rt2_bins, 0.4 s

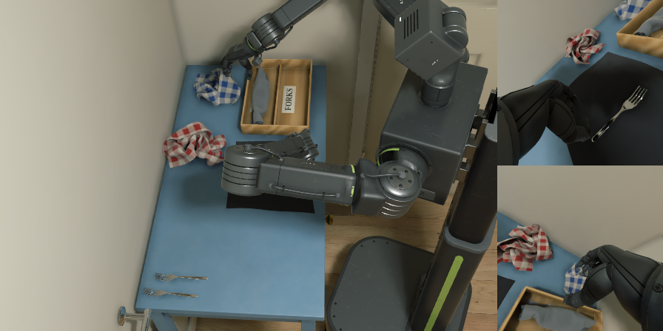R 617 -143 982, 0 0 -100, 100 9 0, 54, tips 13 6 105, 18 73 105, 3 73 105, -10 73 102, -23 75 92. L 418 59 835, -6 -13 -99, -97 -22 8, 12, tips 14 -22 90, 14 -57 92, 5 -36 62, -8 -34 55, -18 -33 50. Base. Camera -14 917 2154, 31 -52 -79, -90 -42 -8

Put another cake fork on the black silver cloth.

0 128 128 128 128 128 128 83 128 128 128 128 128 128 128 128 128 128 128 128 128 128 128 146 181 141 142 126 73 217 128 128 128 128 128 128 128 128 128 128 128 128 128 128 128 128 128 128
